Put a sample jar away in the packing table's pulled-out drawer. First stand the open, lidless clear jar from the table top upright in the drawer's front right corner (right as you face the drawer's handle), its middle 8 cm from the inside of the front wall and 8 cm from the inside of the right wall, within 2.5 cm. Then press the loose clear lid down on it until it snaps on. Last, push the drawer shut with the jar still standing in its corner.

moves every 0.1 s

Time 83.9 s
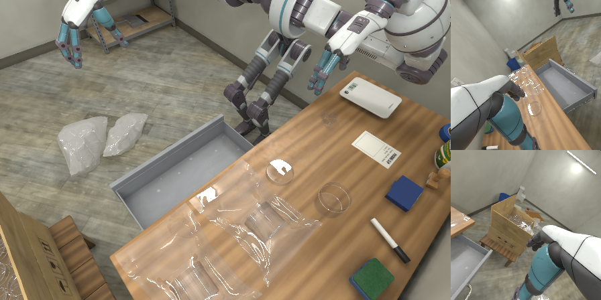C554 R416600410500600500425500434119t521486652i530630654m506630655e408581534 L580610397500600500574501567119t521514652i530370654m506370654e680631441

hold
L500501497500499500500
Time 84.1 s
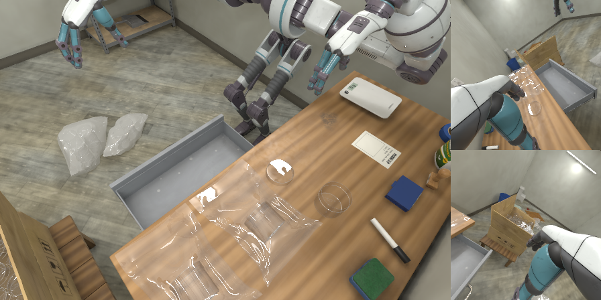C554 R416600410500600500425500434119t521486652i530630654m506630655e408581534 L580610397500600500574501567119t521514652i530370654m506370654e680631441

L500504493500497500500
L501509486500494500500
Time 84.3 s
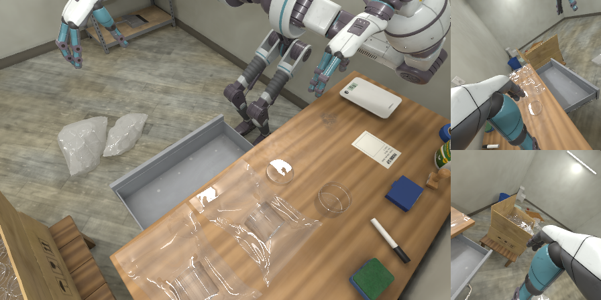C554 R416600410500600500425500434119t521486652i530630654m506630655e408581534 L580611395500600500572500569119t521514652i530370654m506370654e680631441

L502513478500490500500
L502518469500487500500
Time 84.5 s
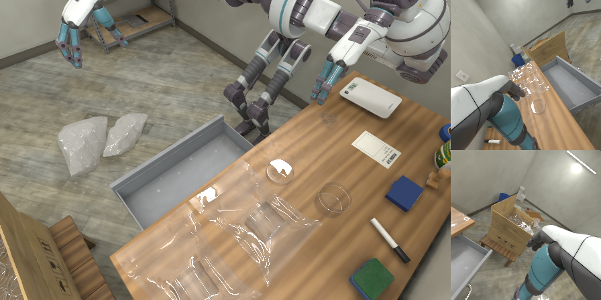C554 R416600410500600500425500434119t521486652i530630654m506630655e408581534 L581613391500600500568500573119t521514652i530370654m506370654e680631442

L502522462500484500500
L503525458499482500500
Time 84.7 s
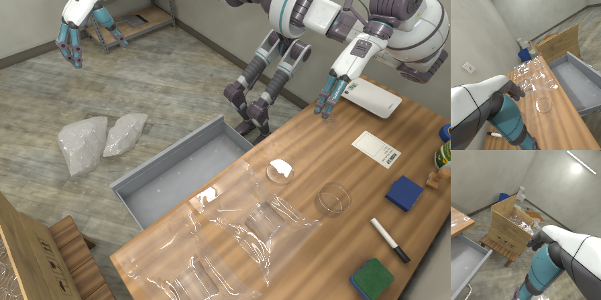C554 R416600410500600500425500434119t521486652i530630654m506630655e408581534 L582619381499600501557499582119t521514652i530370654m506370654e680631442

L503525456499480500500
L503525456499480500500e499491497
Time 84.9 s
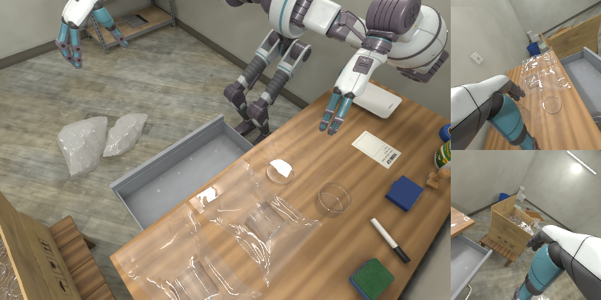C554 R416600410500600500425500434119t521486652i530630654m506630655e408581534 L583623375499600501548499588119t521514652i530370654m506370654e680630442

L503526455499481500500
L503526456498481499500
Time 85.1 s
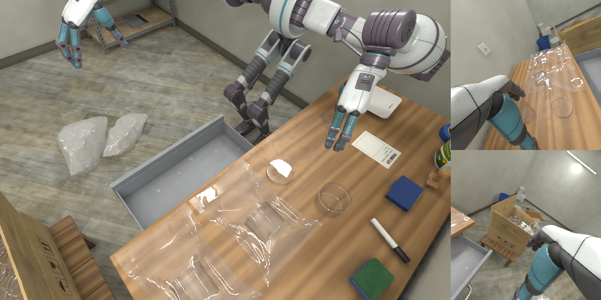C554 R416600410500600500425500434119t521486652i530630654m506630655e408581534 L584629363499600501532499595119t521514652i530370654m506370654e680628441

L503526456498480499500
L502525455498480500500
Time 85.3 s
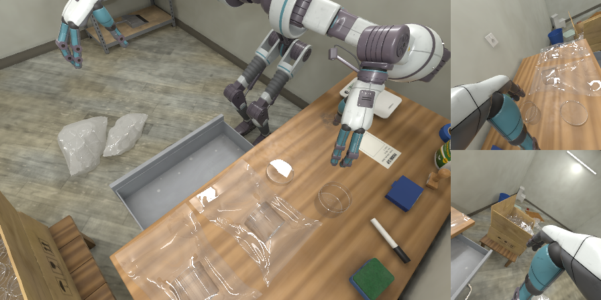C554 R416600410500600500425500434119t521486652i530630654m506630655e408581534 L585634354500600501518499598119t521514652i530370654m506370654e678626438

L502526455499481500500
L503527457499481499500
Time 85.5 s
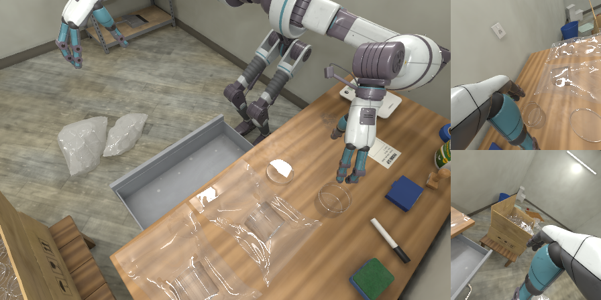C554 R416600410500600500425500434119t521486652i530630654m506630655e408581534 L585640345500600502505499600119t521514652i530370654m506370654e676624435

L503529459498481499500
L502529465498483500500
